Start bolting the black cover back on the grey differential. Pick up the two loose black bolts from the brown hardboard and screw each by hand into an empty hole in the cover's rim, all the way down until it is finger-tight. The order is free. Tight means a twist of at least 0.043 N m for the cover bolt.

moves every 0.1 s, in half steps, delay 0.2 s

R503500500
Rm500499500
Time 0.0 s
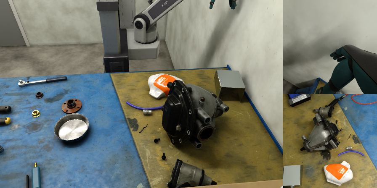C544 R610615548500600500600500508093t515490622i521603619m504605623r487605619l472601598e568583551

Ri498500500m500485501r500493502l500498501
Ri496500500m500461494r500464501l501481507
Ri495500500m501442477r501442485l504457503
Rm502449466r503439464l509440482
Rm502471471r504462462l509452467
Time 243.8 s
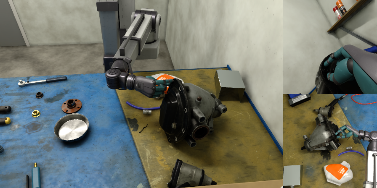C544 R527643418595518525530466411000t503537623i527557622m506536581r491531575l483531565e478647453

hold
Rt508508497i499500500
hold
Rt506508496i498499500
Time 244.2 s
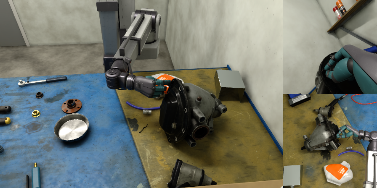C544 R527643417595518525530466411000t511541623i522548619m506537580r491531575l483531565e478647453

Rt506508496i498498499
Rt506508496i497498499
hold
Rt507509496
Rt504508496i500497499
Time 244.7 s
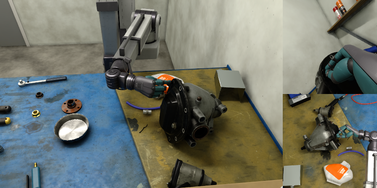C544 R527643418595518525530466411000t512542621i518550619m506536580r491531575l483531565e478647453

Rt504503498i500503500
Rt503494500i498511502
Rt504491502i498515503
Rt502491502
hold
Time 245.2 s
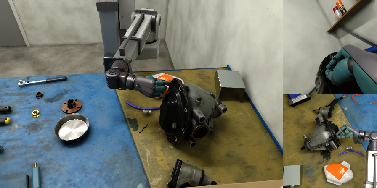C544 R527643418595518525530466411000t515537621i516559621m506535580r491531575l483531565e478647453

Rt499498500i500502500
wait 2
Rt500499500i500498500m500501504r500500502l500501502
Ri500497500m500501506l499501504
Rr500500503l499501506
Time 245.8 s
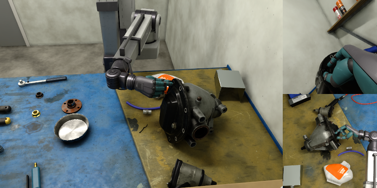C544 R527643418595518525530466411003t514532622i516564622m506535581r491531575l483531565e478647453

hold
Ri499502501m500500501l500500502
Rm500500501
Rt501501500i500505501r500500499
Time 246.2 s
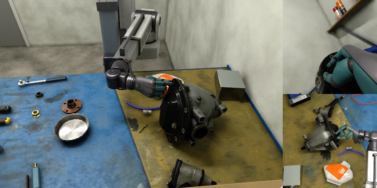C544 R527643418595518525530466411003t514532622i516562622m506536586r491531578l482532570e478647453

R506500503t501499500i500501500
R507500504
R506498503501502499500
Rt500499500
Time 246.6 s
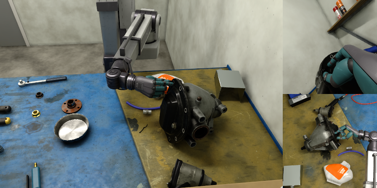C544 R528643418595518525530466411005t515531622i516565623m506536587r491531578l482532570e479647453

R501498501500500500500
hold
hold
Rt500502500i500502500
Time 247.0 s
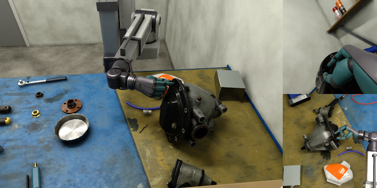C544 R528643418595518525529467410005t515530622i516565622m506536587r491531578l482532570e479647453

Rt500505500i500499500
Ri499500500
Rt500504500i500499500
Rt500499500i500499500
hold
Ri500498500
Ri501497500
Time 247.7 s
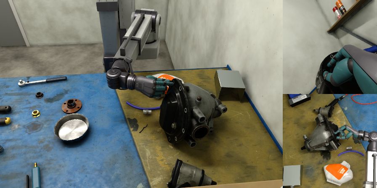C544 R528643418595518525529467410002t515533622i515564622m506536587r491531578l482532570e479647453

Ri501495499
Ri501495499
hold
R503500503t500503499i499500500
Rt500507498i500496499m500499497r500500497l501500498
Rm500498496r500499496l502499496
Ri501495499m500498496r500499496
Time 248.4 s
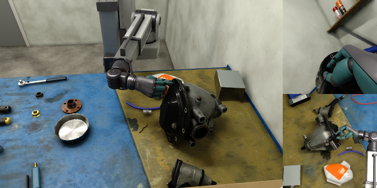C544 R528643418595518525529467410000t515535621i516560622m506536586r492531578l482532570e479647453

Rt501505499i501495499m500498496r500499496l501499496
Ri501494499m501498496r500499496l501499496
Rt501507498i501493498m501499496r500499496
Ri501493498m500499496r500499496l501500497
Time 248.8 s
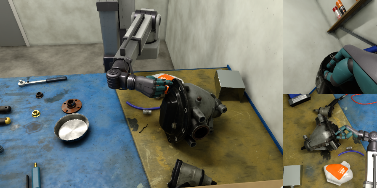C544 R528643418595518525529467410000t515536621i516559622m506533581r492530573l483531564e479647453

Rt501507498m500499496r500499496
Rm500499496r500499496l501501498
Rm500500497r500500497
hold
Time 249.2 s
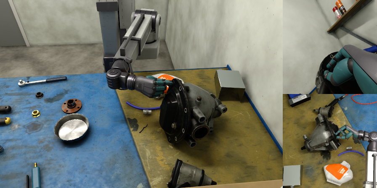C544 R528643418595518525529467410000t515537621i517558621m507532576r492529569l483531561e479647453

Rm500501500l500500501
Rm500501501l500500502
Rt502507498m500501502r500501500
Rl500500502
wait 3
Rt500505498i500497499
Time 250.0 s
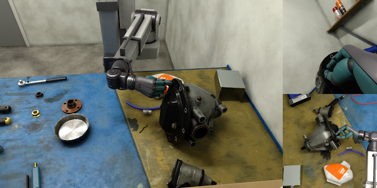C544 R528643418595518525529467410000t515539621i517555621m507533576r492530569l483531561e479647453

R504498501t500506498i500496499m500500499r499500498l501500500
Rt502509497i502493497m500500501r500500501l500500501
Rt500497500i501504500m500501503r500501503l500500503
Rt499494500i501507500m500501505r500501504l500501504
Rt497494500i503506500m500502505r500501504l500501504
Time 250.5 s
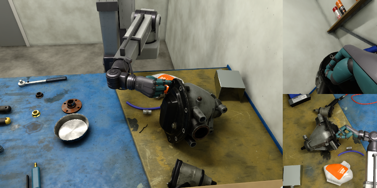C544 R528643418595518525529467410000t516542620i518554620m507534577r492530570l482531562e479647453

Rt494497501i506502500m500501504r500501504l500501503
Rt492501501i507497500m500501503
Rt493503501i506496500m500501503r500501502l500501502
Rt499506500i501494500r500500502
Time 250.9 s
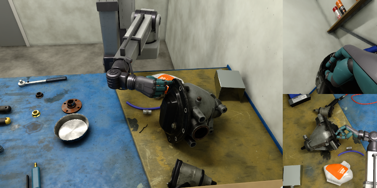C544 R528643418595518525529467410000t510537620i524558620m507535582r492531575l482532566e479647453

Rt506510498i497491498l500500502
Rt510514496i494488496m500500502r500500502
Rt512511497i495491497l500500501
hold
